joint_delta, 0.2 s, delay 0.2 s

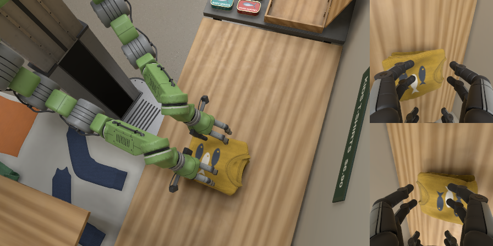R joints -6 11 48 52 35 -103 -156, 680 -116 980, 42 11 -90, -87 -23 -44, 68, tips 18 -43 147, 18 41 147, -18 41 147, -18 -40 147. L joints -24 22 23 72 125 118 -6, 642 26 980, 42 11 -90, 87 23 44, 71, tips 18 44 147, 18 -43 147, -18 -43 147, -18 43 147. Torso joints 766. Base. Camera 865 -171 2052, -30 15 -94, 81 56 -17

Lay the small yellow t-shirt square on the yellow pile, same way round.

R497417556540529430539481t500511499i500485498m500485498r500515498 L469457525526474567490487t500493500i500507500m500507500r500492500 B500500500
